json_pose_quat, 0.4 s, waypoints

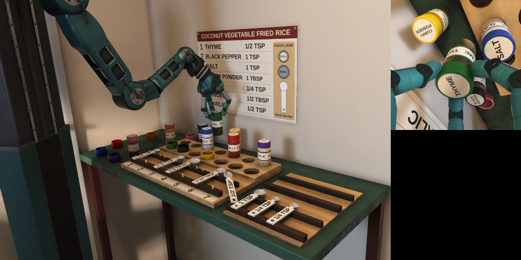R 372 411 157, 10 19 -98, -99 -5 -11, 36, tips 0 -27 152, 24 14 152, -22 12 152. Base. Camera 703 -850 479, -30 91 -28, 95 29 -7
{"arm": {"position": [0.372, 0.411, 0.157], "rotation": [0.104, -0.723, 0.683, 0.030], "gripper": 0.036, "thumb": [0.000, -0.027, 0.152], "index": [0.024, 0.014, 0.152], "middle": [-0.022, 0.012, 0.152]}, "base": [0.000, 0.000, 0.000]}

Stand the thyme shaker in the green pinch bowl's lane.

{"arm": {"position": [0.279, 0.429, 0.147], "rotation": [0.104, -0.735, 0.669, 0.031], "gripper": 0.022, "thumb": [0.000, -0.014, 0.147], "index": [0.005, 0.005, 0.143], "middle": [-0.006, 0.004, 0.144]}}
